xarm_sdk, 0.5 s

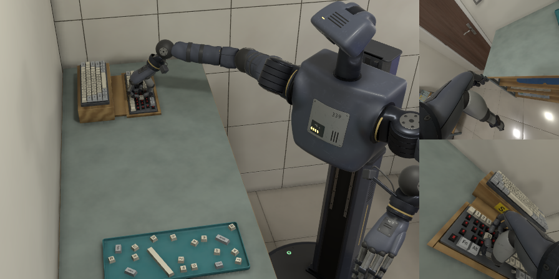R 150 -801 20, 0 0 -100, 80 -59 0, 6, tips 18 32 107, 18 62 108, 6 44 71, -10 40 62, -22 40 56. L 460 351 223, 0 0 -100, -100 0 0, 96, tips 15 12 123, 21 -106 124, 4 -106 125, -13 -107 122, -28 -104 102. Base. Camera 1396 694 1284, -59 -54 -61, -68 74 1
right.set_servo_cartesian([150.2, -801.5, 19.9, 180.0, -0.1, 53.5])
right.set_gripper_position(55)
right.move_thumb(17.7, 31.8, 106.5)
right.move_index(18.1, 61.8, 107.7)
right.move_middle(6.4, 44.3, 71.2)
right.move_ring(-9.8, 40.2, 62.1)
right.move_little(-21.9, 40.0, 55.6)
left.set_servo_cartesian([459.8, 350.9, 223.3, 180.0, 0.0, -90.0])
left.set_gripper_position(850)
left.move_thumb(15.1, 12.0, 123.1)
left.move_index(21.1, -105.7, 124.2)
left.move_middle(4.0, -106.2, 125.3)
left.move_ring(-12.5, -106.9, 121.5)
left.move_little(-28.1, -104.4, 102.2)
base.move(0.0, 0.0, 0.0)

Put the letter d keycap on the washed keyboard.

right.set_servo_cartesian([159.2, -787.7, 40.5, 180.0, -0.1, 54.2])
right.set_gripper_position(56)
right.move_thumb(18.0, 31.2, 106.5)
right.move_index(17.5, 62.6, 108.0)
right.move_middle(6.4, 44.1, 73.0)
right.move_ring(-9.8, 40.3, 65.8)
right.move_little(-21.8, 39.8, 58.8)
left.set_servo_cartesian([460.0, 350.8, 223.2, 180.0, 0.0, -90.0])
